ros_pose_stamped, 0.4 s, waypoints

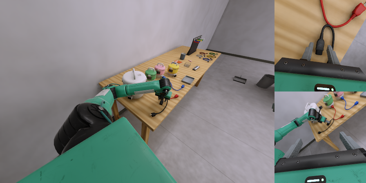R 578 -66 1157, -1 90 -43, 90 -18 -40, 110. L 597 357 842, 31 15 -94, 41 -91 -1, 40. Camera 108 67 1388, 47 60 -65, 79 -62 0
right_pose: {position: {x: 0.5783, y: -0.0657, z: 1.1570}, orientation: {x: -0.716, y: -0.449, z: -0.279, w: 0.456}}
right_gripper: {position: 0.1100}
left_pose: {position: {x: 0.5970, y: 0.3570, z: 0.8419}, orientation: {x: -0.963, y: -0.207, z: -0.168, w: 0.040}}
left_gripper: {position: 0.0399}

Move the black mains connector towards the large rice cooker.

right_pose: {position: {x: 0.5783, y: -0.0657, z: 1.1570}, orientation: {x: -0.716, y: -0.449, z: -0.280, w: 0.456}}
left_pose: {position: {x: 0.6015, y: 0.3595, z: 0.8278}, orientation: {x: -0.963, y: -0.207, z: -0.169, w: 0.040}}
